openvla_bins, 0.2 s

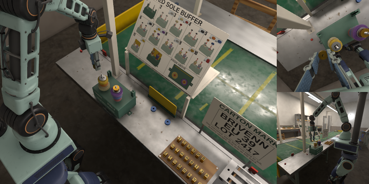R -202 -133 1112, -1 56 83, 50 72 -48, 28. Base. Camera 1060, 0 -57 -82

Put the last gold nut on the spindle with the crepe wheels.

148 137 106 128 128 128 31 128 128 128
